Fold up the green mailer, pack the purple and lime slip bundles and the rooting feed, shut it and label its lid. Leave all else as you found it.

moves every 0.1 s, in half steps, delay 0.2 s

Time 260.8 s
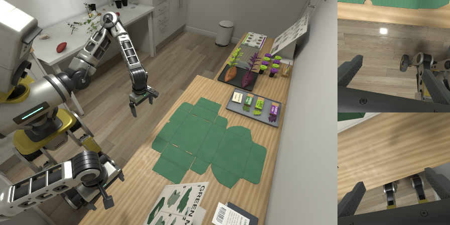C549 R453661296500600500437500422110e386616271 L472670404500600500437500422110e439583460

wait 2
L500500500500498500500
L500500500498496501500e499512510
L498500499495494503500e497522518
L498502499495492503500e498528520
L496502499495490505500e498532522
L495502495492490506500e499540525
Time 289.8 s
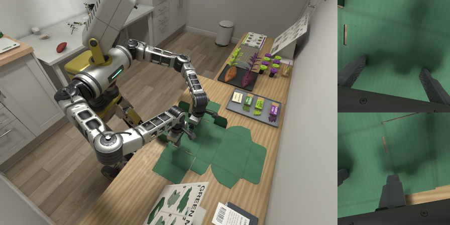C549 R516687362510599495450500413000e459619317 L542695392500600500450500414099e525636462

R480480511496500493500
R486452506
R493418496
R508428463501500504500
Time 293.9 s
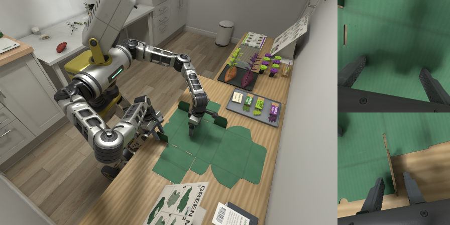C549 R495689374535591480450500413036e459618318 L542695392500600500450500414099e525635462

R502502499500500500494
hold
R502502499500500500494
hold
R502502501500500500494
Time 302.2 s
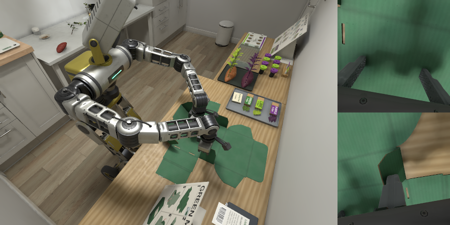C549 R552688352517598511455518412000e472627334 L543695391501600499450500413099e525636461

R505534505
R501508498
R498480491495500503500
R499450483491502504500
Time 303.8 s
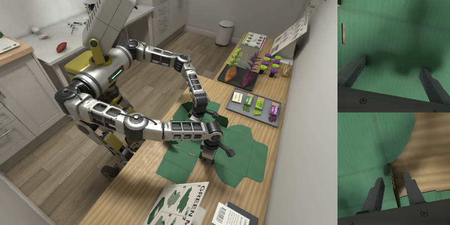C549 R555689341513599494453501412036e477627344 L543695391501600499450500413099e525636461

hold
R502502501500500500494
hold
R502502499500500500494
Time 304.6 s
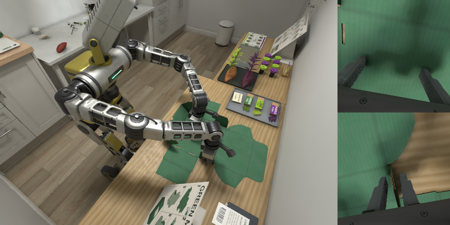C549 R555689341512599493453500412018e477627344 L543695391501600499450500413099e525636461

hold
R502502499500500500496
hold
R502502501500500500497
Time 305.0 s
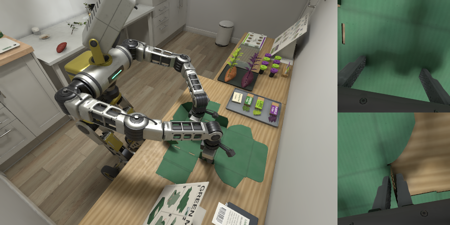C549 R555689341513599493453500412006e477627343 L543695391501600499450500413099e525636461

hold
hold
R496496499
R491488504
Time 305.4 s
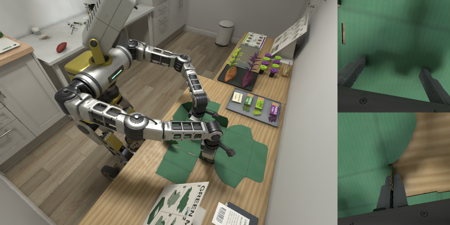C549 R555689341513599493454500411002e477627343 L543695391501600499450500413099e525636461

R482476512501498502504
R472466519503498503500e482466460
R461466526503498503504
R454472531
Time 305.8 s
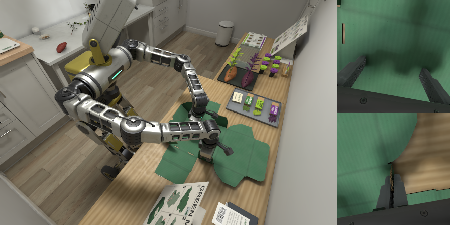C549 R552686342514599492453500412003e473623336 L542695391500600499449500414099e525636461

R453482534501496502500
R450494536500496500500
R450506536501496498500
R451518534500496500500
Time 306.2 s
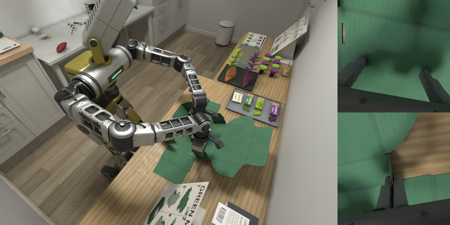C549 R542682347517598490452500412002e467618326 L542695391500600500448500415099e525636461

R455532533502496501500
R458544532500494500500
R463556527499494502500
R471562523499496502500
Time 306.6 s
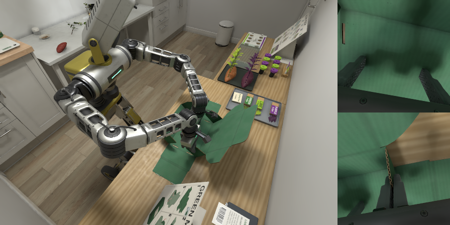C549 R534684351523596488452500412003e462617321 L542695391500600500448500414099e525636461

R483550516
R493534509503496503500
hold
hold
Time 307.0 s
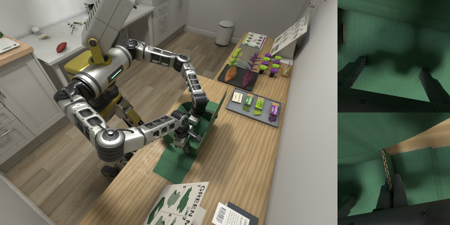C549 R529690354525596486453500412003e461619319 L542695391500600499448500414099e525636461

hold
L505482505502496494494
L505440505498496487500
L500406506488498476494
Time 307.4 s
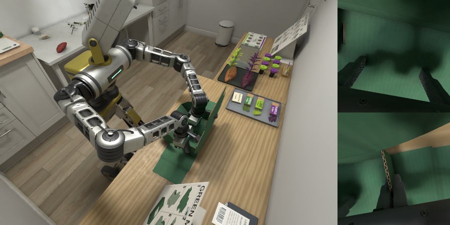C549 R530691354525596487453500412003e461619319 L542694392502600500449501414095e525635462

L495404517480498467500e511450563
L490414535477498464494e506460581
L486428550479500465500e500470589
L489450568479500465494
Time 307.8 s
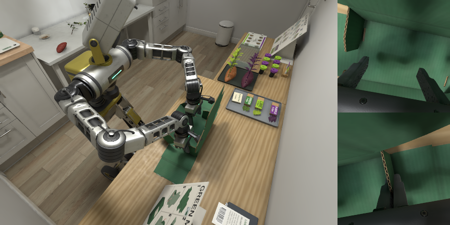C549 R530691354525596487453500411002e461619320 L541674396524596487450501413083e527626475

L495474584479500465500
L498500587478502467494
L501524577482502470500
L506556543488500482494
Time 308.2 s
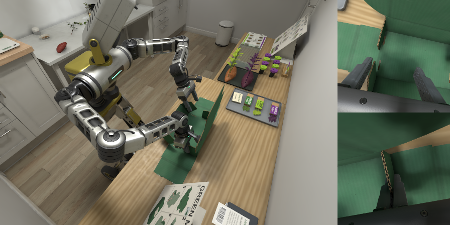C549 R530691354525596487453500411002e461619319 L539667413549582472450500413071e522625500

L517584507
L534590483500500500494
L544576475e508526473
L530546482502500501494
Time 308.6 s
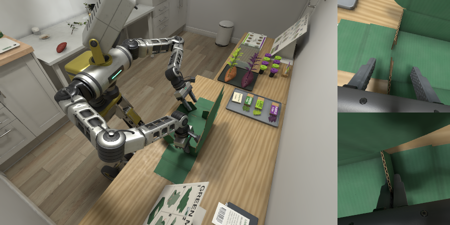C549 R530691354525596487453500411002e461619319 L543682418556576468450499413059e518634507

hold
L502502499500500500494
hold
L502502499500500500494
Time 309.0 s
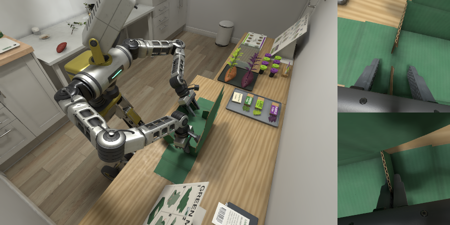C549 R530691354525596487453500411002e461619320 L547688415556577468450500413047e519635504

hold
L502502499500500500494
hold
L502502499500500500494
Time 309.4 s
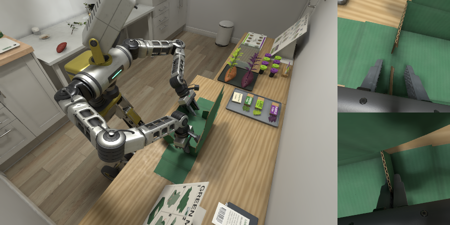C549 R530691354525596487453500411002e461619319 L547688415556577468450500413035e519635504

hold
L502504499500500500494
hold
L500504500500500500494
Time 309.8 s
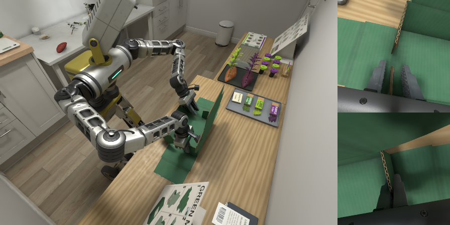C549 R530691354525596487453500411002e461619319 L547688415556577468450500413023e519635504

hold
L502502501500500500494
hold
L502502499500500500497
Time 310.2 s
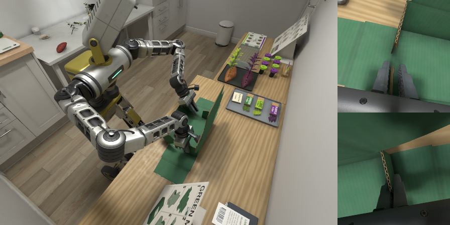C549 R530691354525596487453500411002e461619320 L547688415556577468450500413011e519635504

hold
L502502499500500500497
hold
hold
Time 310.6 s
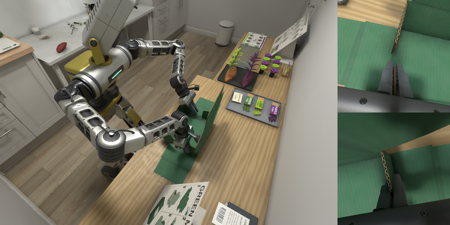C549 R530691354525596487454500411002e461619320 L547688415556576468451500413002e519635504

L500504500498500499500
L500506500499498498500
L507514498501498502500
L512524493504498509500
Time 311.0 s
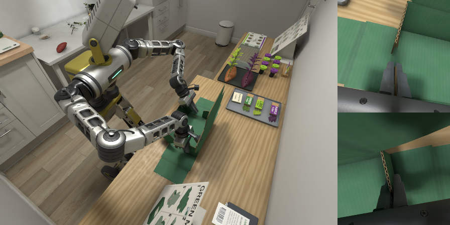C549 R530691354525596487454500411002e461619320 L547687415557576468451500413002e519636504

L517534492508498515500
L519540491512498522504
L521538491512498518500
L521530491505498505535
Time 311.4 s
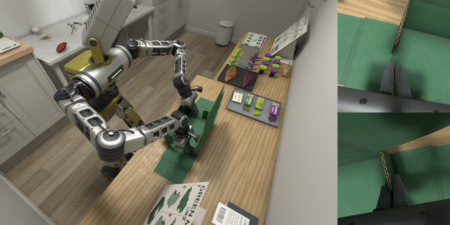C549 R530691354526596487454500411002e461619320 L548690414543587476451500413002e521634500

L521524491499498498500
L512524495500498500500
L514526496500498500500
L519526491500498500500
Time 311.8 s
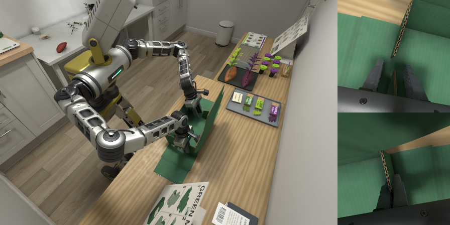C549 R530691354525596487454500411002e461619320 L551691413540589478452500412037e522634496

L514524494
L507522498
hold
hold
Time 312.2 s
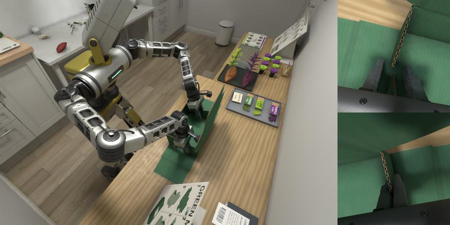C549 R530691354525596487454500411002e461619320 L554692411539590478452500412037e523634494

L509526496502502501500
L519532491503502505500
L521534491503500505500
L516532494503500505500
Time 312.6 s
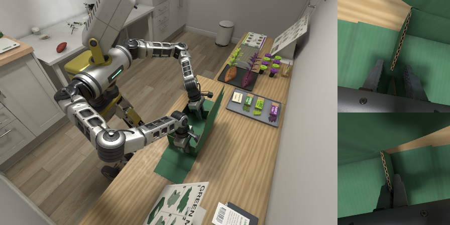C549 R530691354525596487454500411002e461619320 L556693410536591479451500413037e524635492

L509526498
L508524500501500498494
hold
L504524499500500500494
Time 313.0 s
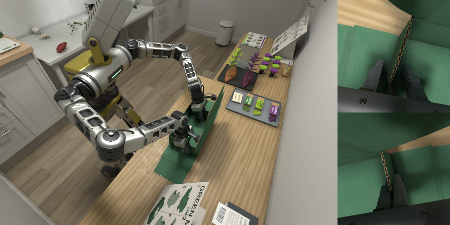C549 R530691354525596487454500411002e461619320 L558694409534592481452500413032e524635490

hold
L504524501500500500494
hold
L504524501500500500494
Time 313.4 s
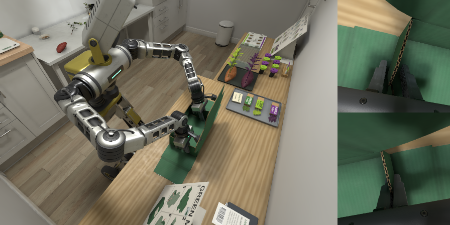C549 R530691354525596487454500411002e461619320 L558694409534592481451499413019e524635490

hold
L502524501500500500495
hold
L501524502502500501497
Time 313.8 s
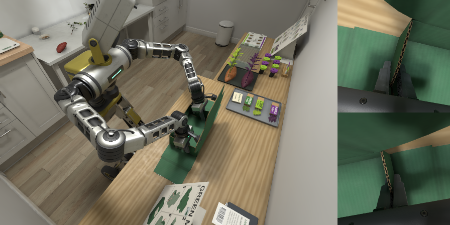C549 R530691354525596487454500411002e461619320 L558694409534592480451499413006e524635490

hold
L499524502500500500500
hold
L499524502500500500497
hold
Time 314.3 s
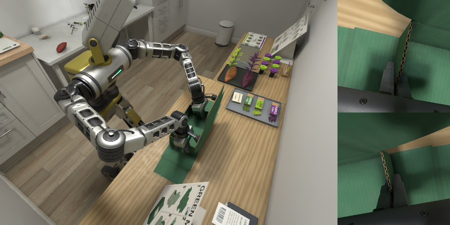C549 R530691354526596487454500411002e461619320 L558694409534592481451500413002e524635490

hold
R499514502503500505528 L499524502500500500504
hold
hold
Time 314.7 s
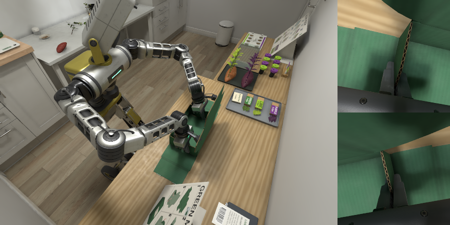C549 R530691355525596487454500411017e461620320 L558694409534592481451500413002e524635490

hold
R495480503
R486440504
R480412505501500502500
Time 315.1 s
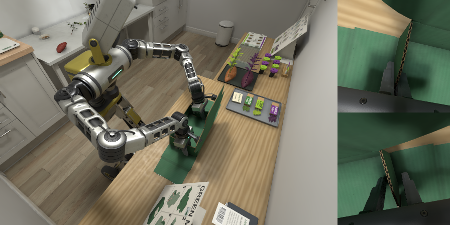C549 R529689355524596488454500411030e461619319 L558694409534592481451500413002e524635490

R474406503503500505500
R466428480504500509500
R455464446507502512500
R451496424508502515470
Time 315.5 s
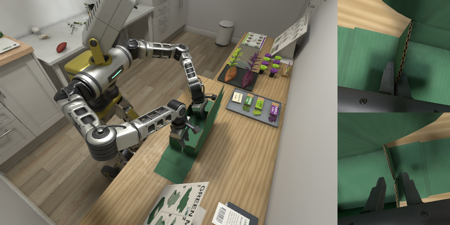C549 R523672354521597489454500411030e455610316 L558694409534592481451500413002e524635490

R449514415506502514500
R452520414506502514500
R452522414508502515500
R455528417506502514500e449512475
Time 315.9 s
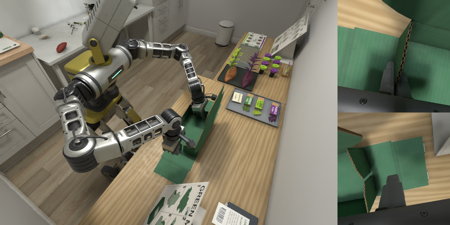C549 R512673336511599495452501412000e442612306 L558694409534592481451500413002e524635490

R457540423506502514500e461512483
R468560443505500512500 Le501502498
R484584468502500507500
R496586486
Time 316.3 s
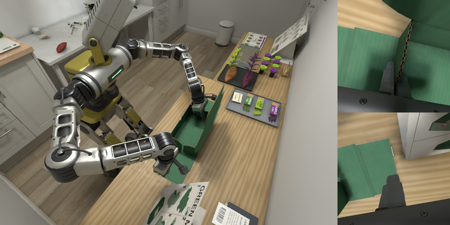C549 R502682320501600500452501413000e433616302 L558694409534592481451500413002e524634490

R501570498
R502544501
R502520501
hold
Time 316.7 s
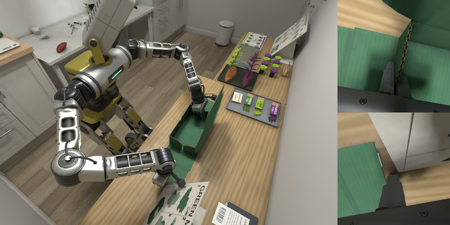C549 R501696318500600500451500413000e434622302 L558694409534592481451500413002e524634490

hold
R509506511
R515504521
R515496521
R509484513
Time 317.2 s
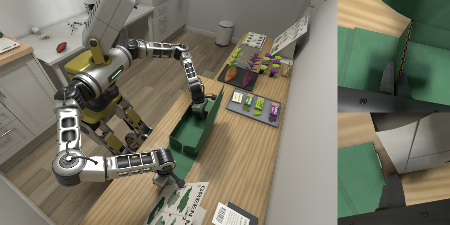C549 R502696319500600500451500413000e436622303 L558694409534592481451500413002e524634489

R513464520
R517446528
R526440541 L500524500
R533444553
